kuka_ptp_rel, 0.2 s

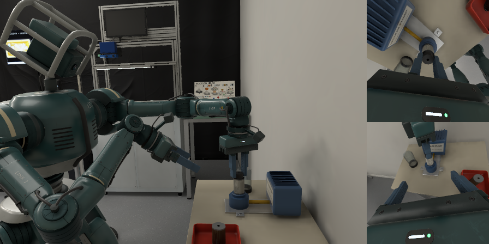R joints 61 10 -64 116 -152 83 46, 458 107 169, 64 51 -58, 62 -78 0, 110. L joints 89 28 -82 65 -94 97 -8, 583 195 117, 0 0 -100, -71 -70 0, 27. Torso joints 335. Base. Camera 814 -641 457, -44 88 -20, 90 44 -4

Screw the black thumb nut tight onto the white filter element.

L: PTP_REL {A1 0.19, A2 -0.29, A3 -0.33, A4 -0.59, A5 0.34, A6 0.19, A7 -24.07}
L: GRIP(0.0)
